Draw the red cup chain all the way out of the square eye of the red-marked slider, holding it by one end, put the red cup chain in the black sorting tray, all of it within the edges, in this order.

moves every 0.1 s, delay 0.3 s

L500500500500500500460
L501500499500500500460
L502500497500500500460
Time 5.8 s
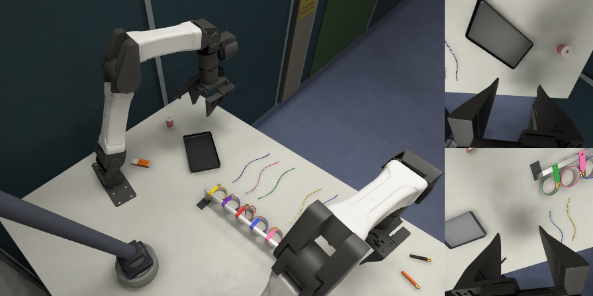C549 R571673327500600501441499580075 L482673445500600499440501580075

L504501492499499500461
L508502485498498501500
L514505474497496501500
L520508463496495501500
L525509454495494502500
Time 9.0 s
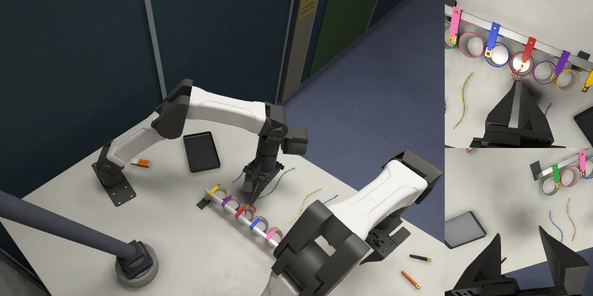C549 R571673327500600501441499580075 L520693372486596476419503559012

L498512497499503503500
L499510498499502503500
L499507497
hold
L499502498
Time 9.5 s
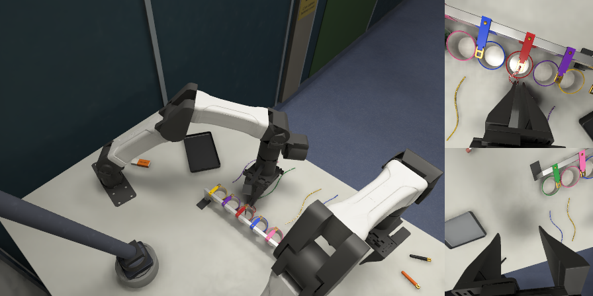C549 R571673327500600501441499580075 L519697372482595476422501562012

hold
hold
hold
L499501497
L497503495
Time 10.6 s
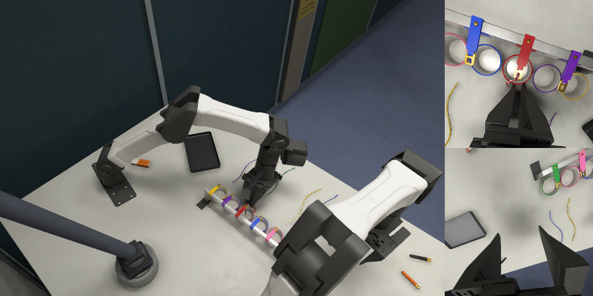C549 R571673327500600501441499580075 L518700371481595475422500563012

hold
hold
L501503500
L502499500
L503497501
L505496503
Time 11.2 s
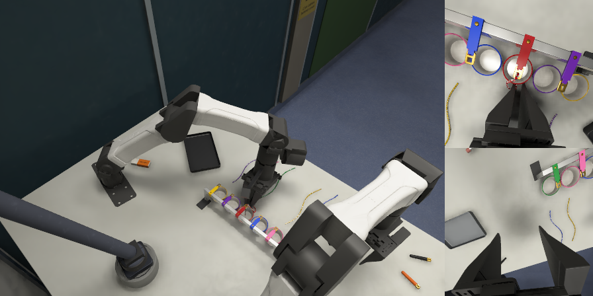C549 R571673327500600501441499580075 L518701371481595474422501562012

hold
L501502501
L499506501
L499508501
L499508501
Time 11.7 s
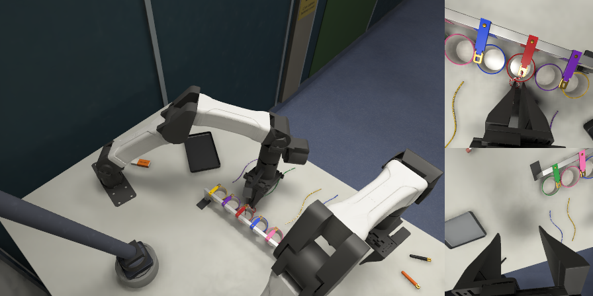C549 R571673327500600501441499580075 L519699371481595474422501562012

L500508501
L500508501
hold
hold
L500508502502500500488
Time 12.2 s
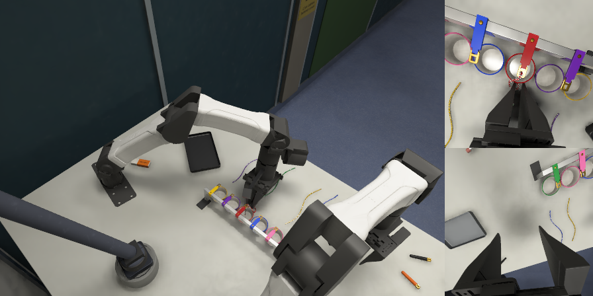C549 R571673327500600501441499580075 L519701371481595474422502562012

hold
hold
hold
L505507499
L505505500
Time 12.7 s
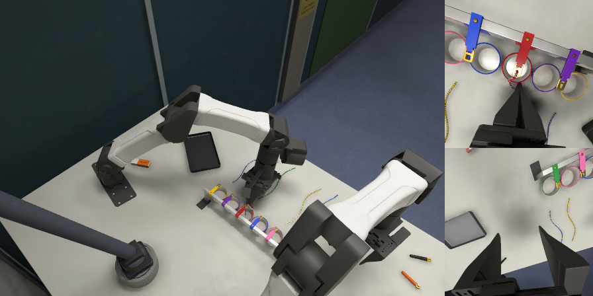C549 R571673327500600501441499580075 L518701371480594474421500562000

L507498502501501496500
L509489505501500494500
L510476506502499491500
L509464505506498487500
L507457503510497485500
L504453502512496484500
L501449498512495484500
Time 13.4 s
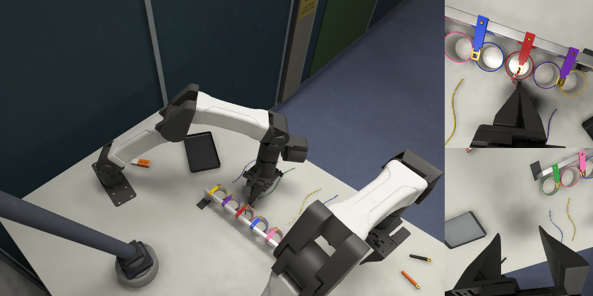C549 R571673327500600501441499580075 L519697372484595475421503562000

L499446497510495483500
L496445495507496483500
L493446494503497484500
L492448493499498485500
L492449492497499485500
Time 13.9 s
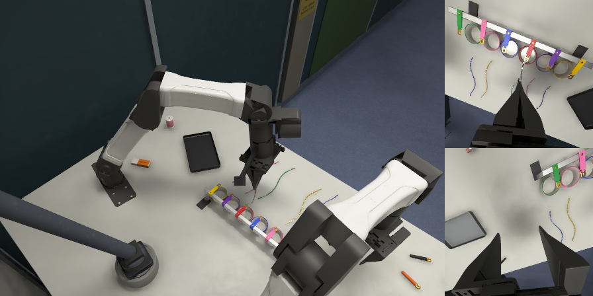C549 R571673327500600501441499580075 L521675372511599491420514559000

L492454493497499486500
L493460495497500489500
L494471497498500492500
L496482498499500495500
L497490498
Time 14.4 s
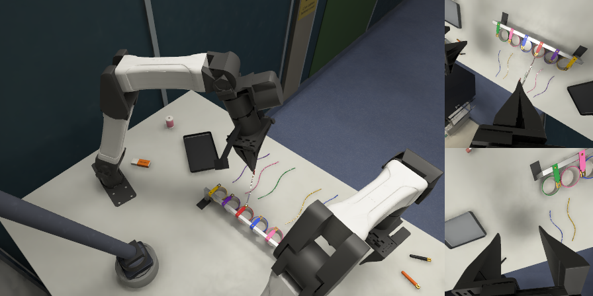C549 R571673327500600501441499580075 L518651369535593491425534556000

L499495499
hold
hold
L499499500500499500500
hold
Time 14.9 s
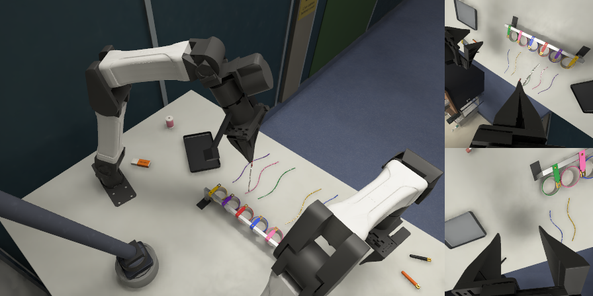C549 R571673327500600501441499580075 L517643368542590489428541556000

hold
hold
hold
hold
hold
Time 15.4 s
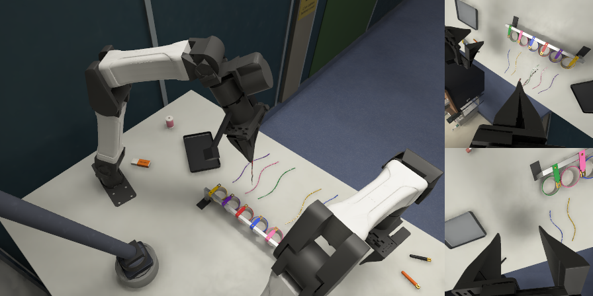C549 R571673327500600501441499580075 L517643368542590489428541556000

hold
hold
hold
L499499501
L497499503
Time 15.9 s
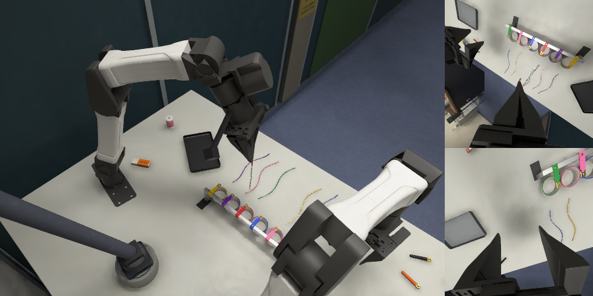C549 R571673327500600501441499580075 L517643368542590489428541556000

L493499508501499500500
L489500513
L484499522503500500500
L478499531504500501500
L472500539505499501500
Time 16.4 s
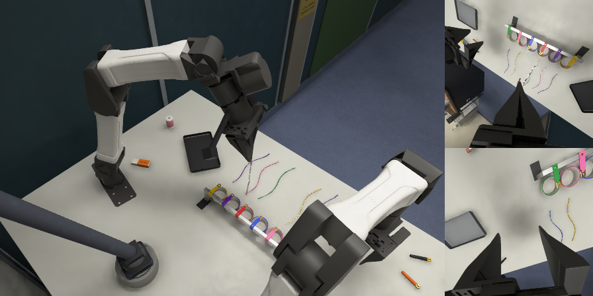C549 R571673327500600501441499580075 L516643369542590490427541555000

L466504545505499503500
L462509548505499505500
L461514549505499507500
L462519548505500509500
L464524546505500510500
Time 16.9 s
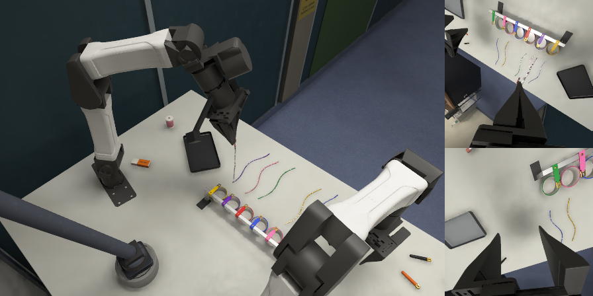C549 R571673327500600501441499580075 L505643384541591495426536557000

L467529542504500511500
L470533537503500511500
L478537531501500509500
L485539525500500508500
L491540522499500507500
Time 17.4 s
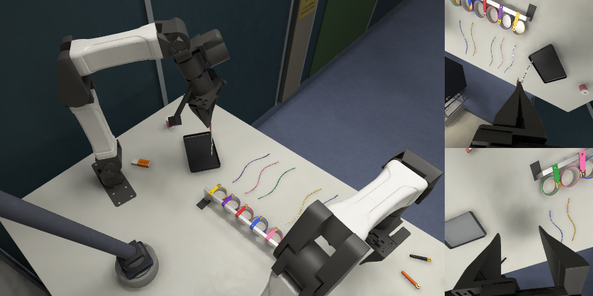C549 R571673327500600501441499580075 L489653406528596504421521558000

L494540519499501507500
L495540519499501507500
L495540519498501507500
L495539519498500507500
L495540519499500507500
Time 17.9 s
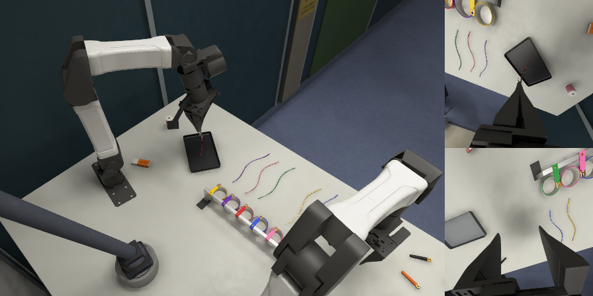C549 R571673327500600501441499580075 L482670418515599504419510558000

L495538518499500506500
L495536517499501506500
L497531515
L498524512
L499516508
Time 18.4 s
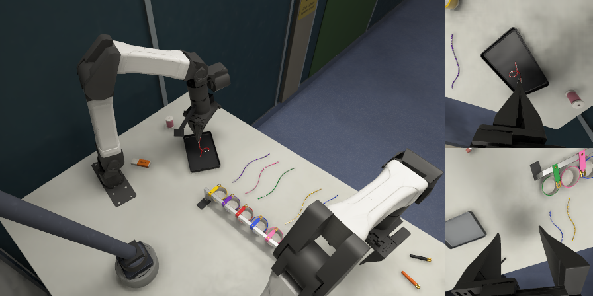C549 R571673327500600501441499580075 L480688426504600501418503557000

L499509505
hold
hold
hold
hold
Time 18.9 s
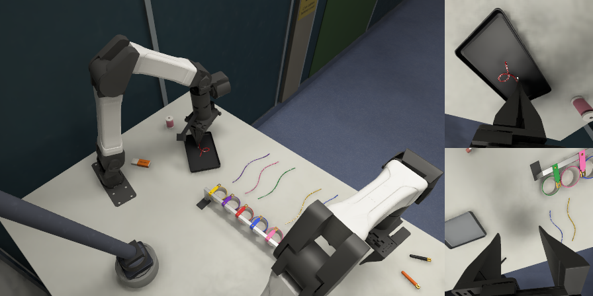C549 R571673327500600501441499580075 L479698430501600500418501558000

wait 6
L500502501500500501516
hold
hold
hold
L499499501
L500498501
